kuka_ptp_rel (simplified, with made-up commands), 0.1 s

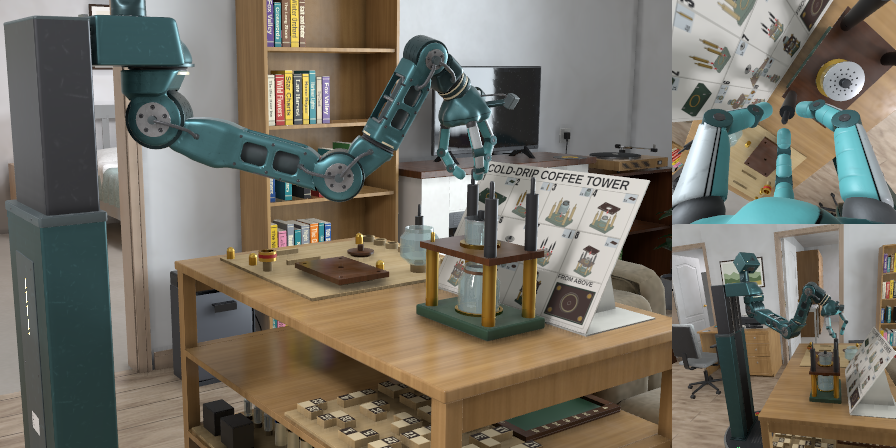R joints 35 66 85 27 -104 159, 590 -286 1094, 20 -5 -98, -98 -5 -20, 33, tips 0 -25 152, 22 13 153, -21 12 152. Torso joints 563. Base. Camera -503 -1444 1273, 55 82 -18, 83 -56 -1

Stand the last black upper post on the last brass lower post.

PTP_REL {A1 -1.07, A2 1.92, A3 -1.99, A4 -0.09, A5 0.26, A6 -0.13}
GRIP(34.1)
SET_thumb({thumb_x 0.0, thumb_y -0.7, thumb_z 1.0})
